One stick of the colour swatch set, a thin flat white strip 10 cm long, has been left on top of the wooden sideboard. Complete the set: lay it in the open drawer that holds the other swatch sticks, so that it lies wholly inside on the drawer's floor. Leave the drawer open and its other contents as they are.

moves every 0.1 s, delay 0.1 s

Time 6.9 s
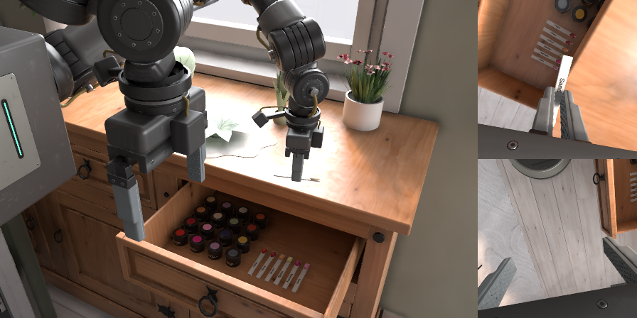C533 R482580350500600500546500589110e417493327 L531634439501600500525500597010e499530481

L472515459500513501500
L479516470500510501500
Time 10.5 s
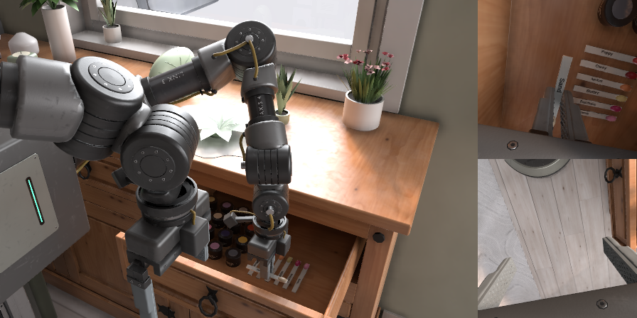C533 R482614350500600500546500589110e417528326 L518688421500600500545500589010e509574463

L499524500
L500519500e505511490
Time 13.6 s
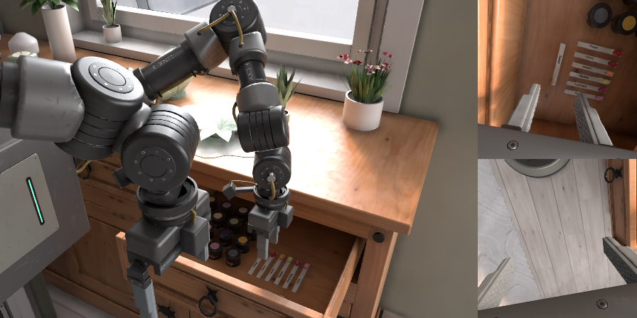C533 R482614350500600500546500589110e417528326 L518667421500600500546500589044e501561469

hold
hold
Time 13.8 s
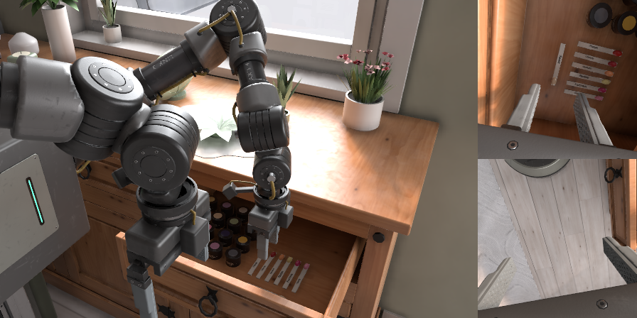C533 R482615350500600500546500589110e417528326 L518667421500600500546500589044e501561469

hold
hold
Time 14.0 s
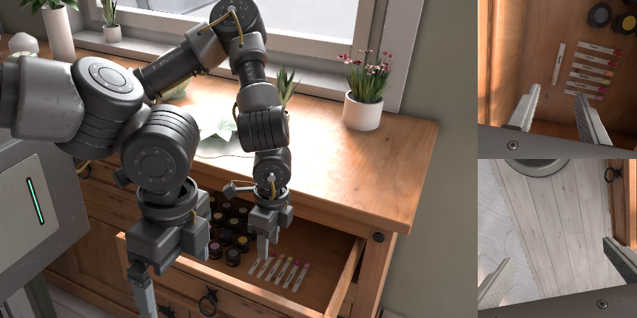C533 R482615350500600500546500589110e417528326 L518667421500600500546500589044e501561469

done
